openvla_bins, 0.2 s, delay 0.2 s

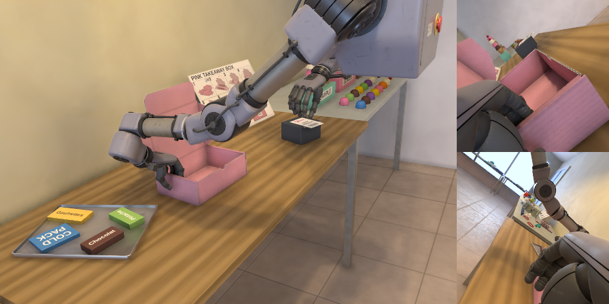R 256 -125 1363, -18 98 12, -65 -2 -76, 34, tips 15 22 125, 23 71 126, 5 71 125, -13 72 122, -33 72 109. L -172 99 1277, 16 83 54, -59 52 -62, 22, tips 16 -34 121, 23 -71 124, 5 -72 126, -13 -73 123, -33 -73 110. Base. Camera 1387, -6 -93 -37

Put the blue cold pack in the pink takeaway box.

128 128 128 128 128 128 92 128 128 128 128 128 128 128 128 128 128 128 128 128 128 128 131 115 120 128 128 128 112 128 127 128 128 128 128 128 129 127 128 128 128 128 129 128 128 128 128
